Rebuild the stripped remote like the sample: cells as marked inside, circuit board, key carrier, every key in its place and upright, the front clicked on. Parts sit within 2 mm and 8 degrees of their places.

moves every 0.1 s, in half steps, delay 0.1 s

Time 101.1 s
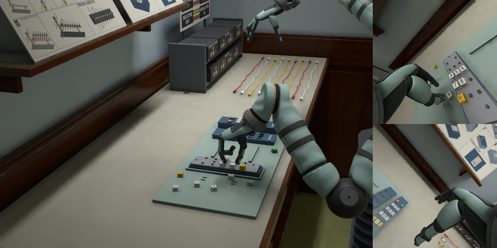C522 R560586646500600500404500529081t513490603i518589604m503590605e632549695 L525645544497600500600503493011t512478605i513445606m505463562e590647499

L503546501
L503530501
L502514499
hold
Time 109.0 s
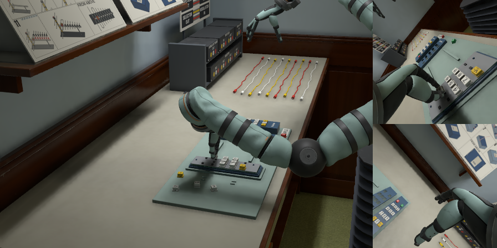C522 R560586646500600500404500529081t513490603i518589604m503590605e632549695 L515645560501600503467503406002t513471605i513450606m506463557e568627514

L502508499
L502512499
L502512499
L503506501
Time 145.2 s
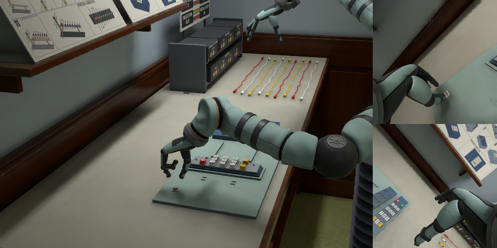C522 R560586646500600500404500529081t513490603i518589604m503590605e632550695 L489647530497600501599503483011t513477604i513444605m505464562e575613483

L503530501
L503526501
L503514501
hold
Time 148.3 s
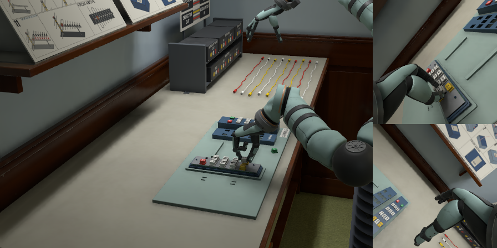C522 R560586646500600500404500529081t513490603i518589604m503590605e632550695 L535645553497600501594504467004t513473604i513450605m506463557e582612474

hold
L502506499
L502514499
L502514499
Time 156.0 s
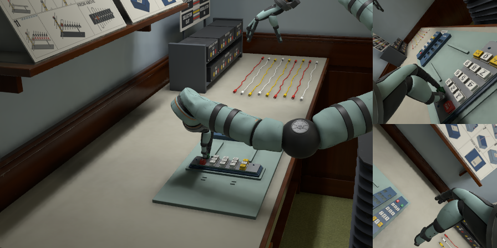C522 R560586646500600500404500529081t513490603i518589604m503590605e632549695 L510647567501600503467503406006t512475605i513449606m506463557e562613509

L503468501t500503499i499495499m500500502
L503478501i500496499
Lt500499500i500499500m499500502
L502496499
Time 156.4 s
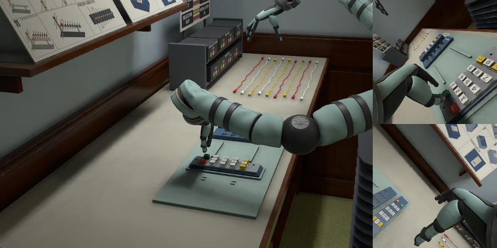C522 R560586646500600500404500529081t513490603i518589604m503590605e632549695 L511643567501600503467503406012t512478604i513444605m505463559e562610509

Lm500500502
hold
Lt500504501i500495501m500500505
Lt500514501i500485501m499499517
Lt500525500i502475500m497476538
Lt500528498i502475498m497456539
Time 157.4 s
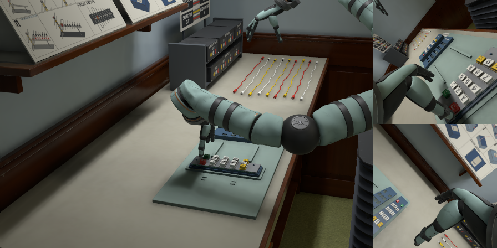C522 R560586646500600500404500529081t513490603i518589604m503590605e632549695 L510643567501600503467503406081t512510603i517411604m503414606e562610509

hold
hold
L519496520498500501500t500490502i500504501m500504500
L535496545t500489502i500510501m500510500
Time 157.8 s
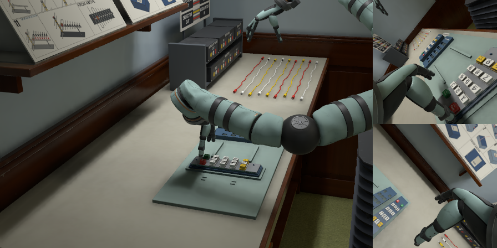C522 R560586646500600500404500529081t513490603i518589604m503590605e632549695 L511643567501600503467503406081t512510603i518411604m503410606e562610509

L552496571498500501500t501492502i500503501m500501500
L566496590t501492501i500502501m500501500
L574494602t500498500i500503500m500503500
L575494606i500504500m500504500
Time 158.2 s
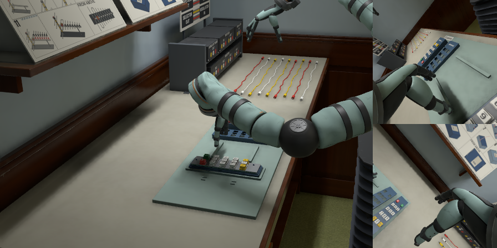C522 R560586646500600500404500529081t513490603i518589604m503590605e632549695 L523643584500600501467501406071t513499605i518416606m503415606e562613511

L575496604m500504499
L571496597i500502499m500504499
L556494575t500497500i501500500m500501500
L540494550t500501500i500500499m500502501
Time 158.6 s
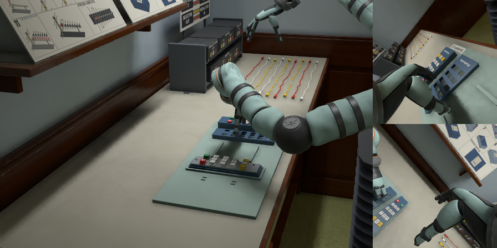C522 R560586646500600500404500529081t513490603i518589604m503590605e632549695 L538642606500600501467501406066t513499605i518421606m503421605e561616521

L520496524t500501500i500501500
Li500501500m500501500
hold
hold
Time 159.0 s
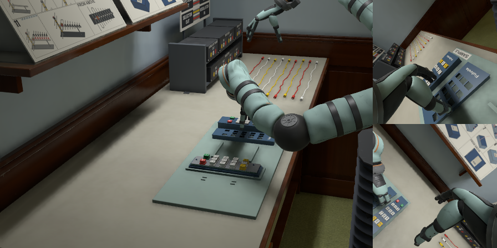C522 R560586646500600500404500529081t513490603i518589604m503590605e632549695 L542642611500600501467501406065t512500605i518422605m503422606e561616525

hold
hold
L502526499
L500552500
L501548497
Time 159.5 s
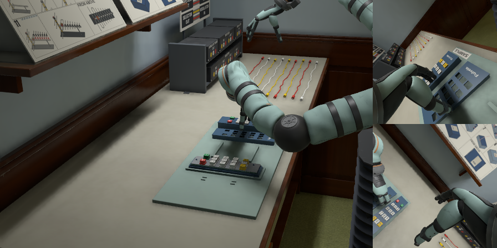C522 R560586646500600500404500529081t513490603i518589604m503590605e632549695 L542645611500600502467502406066t512500605i518422605m503422605e562617525

L502532499
L502516499
hold
hold
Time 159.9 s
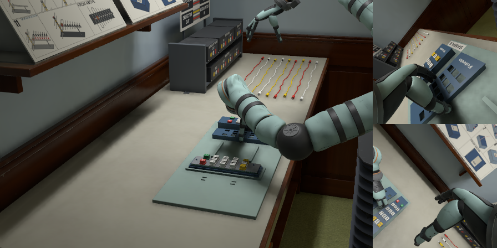C522 R560586646500600500404500529081t513490603i518589604m503590605e632549695 L541653611501600502467502406065t512500605i518422605m503422605e564622525

hold
Lt500496500i500504500m500505500
hold
Li500504500m500505500
Lt500497500i500504500m500505500
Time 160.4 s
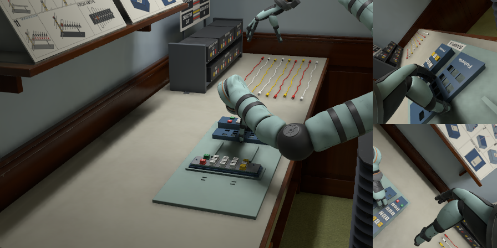C522 R560586646500600500404500529081t513490603i518589604m503590605e632549695 L542653611500600502467502406059t513497605i518425605m503426605e564622525

Lt500497500i500504500m500505500
Lt500501500i500504500m500500499
Li500499500m500500499
Lt500496500i500501500m500501500
Lt500490500i500504500m500503500
Lt500489500i500506500m500504500
L502486499i500507500m500505500
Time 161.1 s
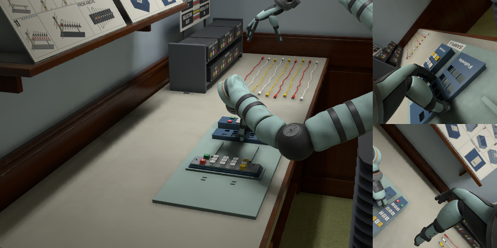C522 R560586646500600500404500529081t513490603i518589604m503590605e632549695 L542653611500600502467502406055t513496605i518428605m503428605e564622525

L502468499
L499452489t501491500
L494440474
L486448447
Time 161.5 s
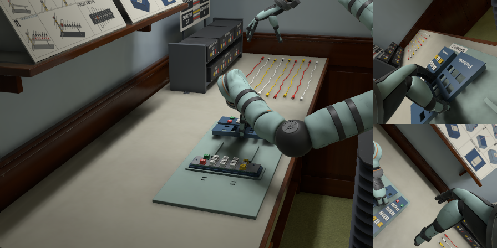C522 R560586646500600500404500529081t513490603i518589604m503590605e632549695 L541647610500600502467502406054t513495605i518429606m503429605e562619524

L475472416
L467490398
L465496390
L465498390
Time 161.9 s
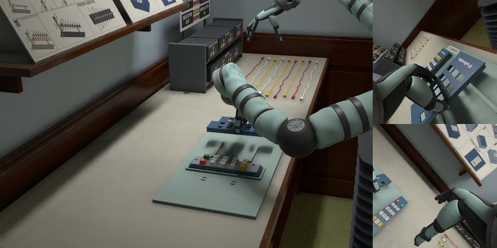C522 R560586646500600500404500529081t513490603i518589604m503590605e632549696 L536640594500600502467502406054t513495605i518429606m503429605e562615512

L466498392e518496445
L467500396
L468500402
L474502419
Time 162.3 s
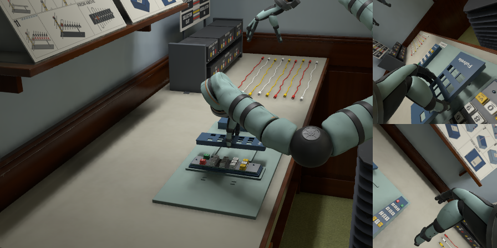C522 R560586646500600500404500529081t513490603i518589604m503590605e632549696 L528640571500600502467502406054t513495605i518429606m503429605e567613498

L484508448
L493510472
hold
L502498499
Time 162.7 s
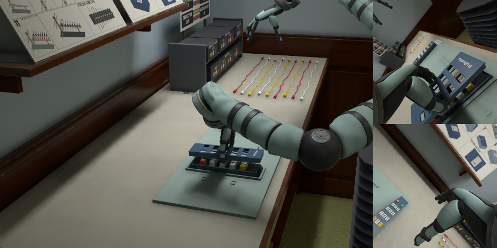C522 R560586646500600500404500529081t513490603i518589604m503590605e632549696 L523642558501600502467502406054t513495605i518429606m503429605e569612492

hold
hold
L503516501500502500500t499490500m500504499
L502534504
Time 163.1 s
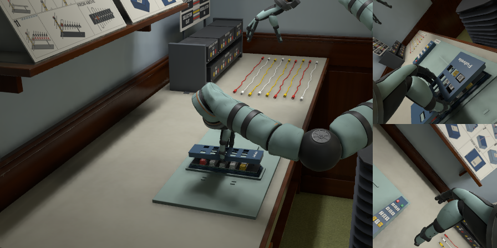C522 R560586646500600500404500529081t513490603i518589604m503590605e632549695 L523643558500600502466502406054t513495605i518429606m503429605e569612492

L502528504
L503514501
L503510501
L503508501
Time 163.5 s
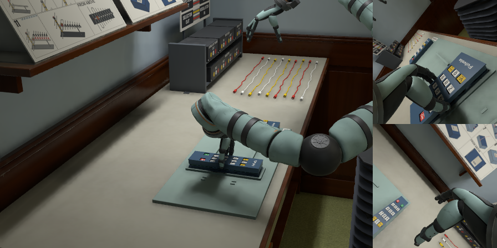C522 R560586646500600500404500529081t513490603i518589604m503590605e632549695 L523649558501600502466502406054t512495605i518429606m503429605e570616493

hold
L502498499
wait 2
L503500501t501486499i499508499m500505499
Lt502474496i499516498m500509498
Lt503461491i499524495m501514497
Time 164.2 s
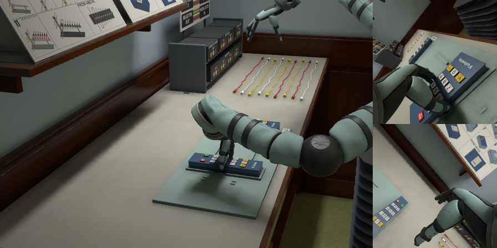C522 R560586646500600500404500529081t513490603i518589604m503590605e632549695 L523650558501600502466502406052t512494605i517430605m503429605e570616494

L502502499t503461491
L503506501t503460490i500526495m501515497
L503510501
L502512499m500515497
L502516499
L502518499
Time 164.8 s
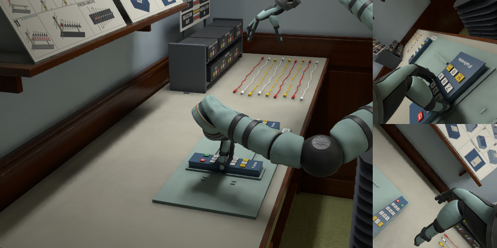C522 R560585646500600500404500529081t513490603i518589604m503590605e632549695 L523651558500600502466502406052t512494605i518430605m504430605e570617494

L502520499
hold
hold
L502510499
L502504499
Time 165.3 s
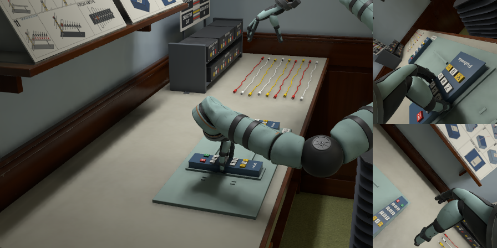C522 R560586646500600500404500529081t513490603i518589604m503590605e632550695 L523651558500600502466502406052t512495605i518431605m503430604e570617494

L502498499
L502496499
hold
hold
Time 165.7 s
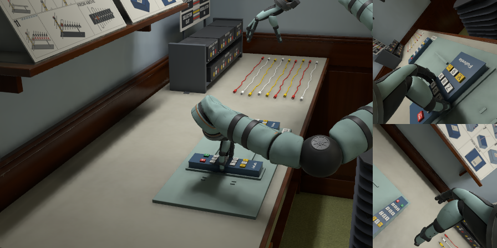C522 R560586646500600500404500529081t513490603i518589604m503590605e632550695 L523651558501600502466502406052t513495605i518431605m504430605e570617494

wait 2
L502496499t501479498i499513499m500507499
Lt500499500i500501500m500501500
L503494501t500501500i500499500m500499500
Lt500502500i500499500m500499500
Lt500501500i500498500m500498500
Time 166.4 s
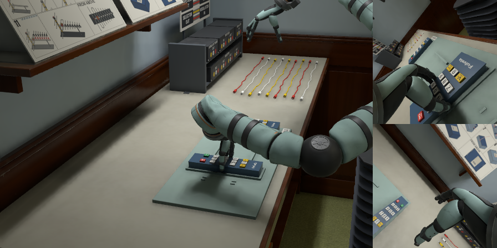C522 R560586646500600500404500529081t513490603i518589604m503590605e632549695 L523650558501600502466502406055t513497605i518429606m504429605e570616494

L502494499t500502500i500497500m500497500
L504488498t500506500i500492500m500492500
L504480500t500504500i500494500m500494500
L503464501t500501500
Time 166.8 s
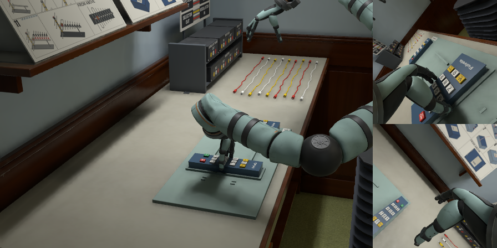C522 R560585646500600500404500529081t513490603i518589604m503590605e632549695 L523649558501600502466502406065t513501605i518423606m504424605e570616493

L501444502
L501420502t500498500
L503408501
L504418498
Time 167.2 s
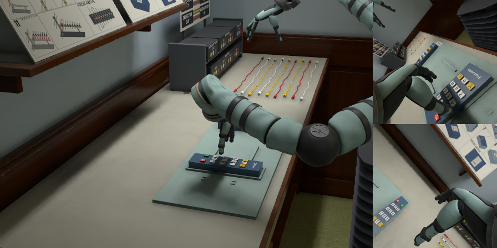C522 R560586646500600500404500529081t513490603i518589604m503590605e632549695 L523635558500600502466502406067t513501605i518422606m504422605e568609493

L502440499i499500500
L502466499
L503488501
hold
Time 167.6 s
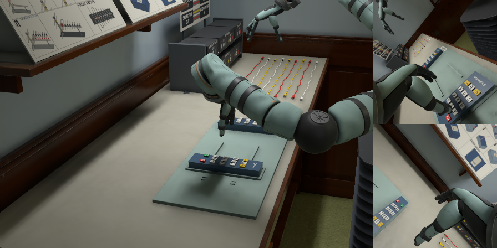C522 R560586646500600500404500529081t513490603i518589604m503590605e632549695 L523625558500600502466502406066t513500605i517421606m504421605e566602493

hold
hold
hold
hold
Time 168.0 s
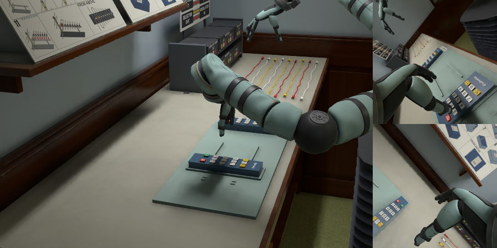C522 R560586646500600500404500529081t513490603i518589604m503590605e632549695 L523625558501600502466502406066t513500605i517421606m504421605e566602493

hold
hold
hold
hold
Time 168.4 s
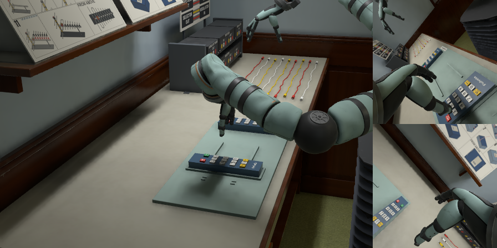C522 R560586646500600500404500529081t513490603i518589604m503590605e632549695 L523625558501600502466502406066t513500605i517421606m504421605e566602493

done
